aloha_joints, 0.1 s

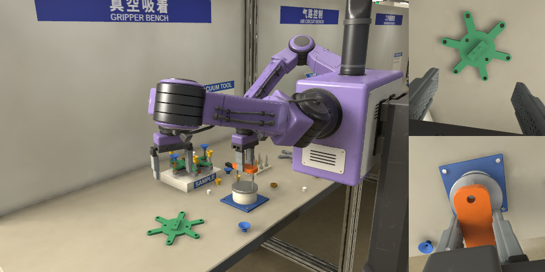R joints 119 9 55 109 -50 -65 106, 386 11 139, 0 0 -100, -6 -100 0, 39. L joints 126 67 50 116 -52 -94 48, 450 299 197, 0 0 -100, 40 92 0, 94. Torso joints 835. Base. Camera -254 926 585, 64 -71 -29, -75 -67 -3
[2.207, 1.165, 0.869, 2.024, -0.907, -1.645, 0.841, 1.00, 2.086, 0.153, 0.967, 1.910, -0.871, -1.132, 1.843, 0.42, 0.835, 0.000, 0.000, 0.000]

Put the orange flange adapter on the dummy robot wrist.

[2.207, 1.165, 0.869, 2.025, -0.907, -1.645, 0.841, 1.00, 2.084, 0.152, 0.966, 1.910, -0.874, -1.130, 1.843, 0.31, 0.835, 0.000, 0.000, 0.000]
